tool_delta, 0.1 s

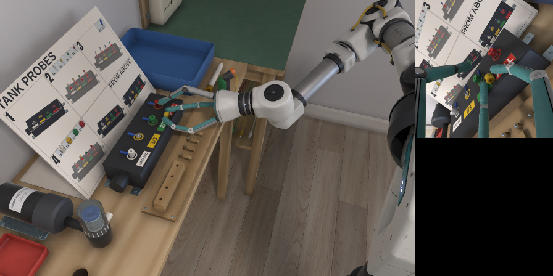R -100 662 706, -94 29 17, 29 96 -5, 34, tips 0 -31 200, 17 9 199, -17 10 200. Base. Camera 741, 1 73 68, 100 -1 0

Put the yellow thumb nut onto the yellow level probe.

R501499500489500499501i501501500m500500500 B500500500
